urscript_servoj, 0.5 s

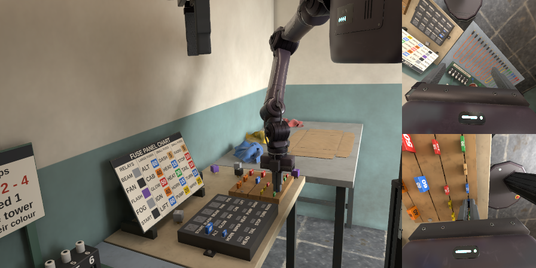R joints -4 73 -66 106 -23 -31 42, 172 -339 36, 0 0 -100, -80 61 0, 4. L joints 132 23 -121 95 -75 37 156, 499 115 515, 0 0 -100, 0 100 0, 110. Torso joints 928. Base. Camera 578 645 498, -14 -96 -24, -99 16 -5
servoj([-0.0622, 1.2745, -1.1488, 1.8430, -0.3968, -0.5484, 0.7394]) # right
rq_move(246) # right
servoj([2.3077, 0.3983, -2.1081, 1.6516, -1.3111, 0.6485, 2.7240]) # left
rq_move(0) # left
set_torso([0.928])
set_base([0.000, 0.000, 0.0000])

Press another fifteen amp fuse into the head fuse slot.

servoj([-0.0234, 1.3065, -1.1026, 1.9642, -0.5260, -0.6133, 0.8442]) # right
rq_move(255) # right
servoj([2.3075, 0.3981, -2.1088, 1.6501, -1.3111, 0.6489, 2.7226]) # left
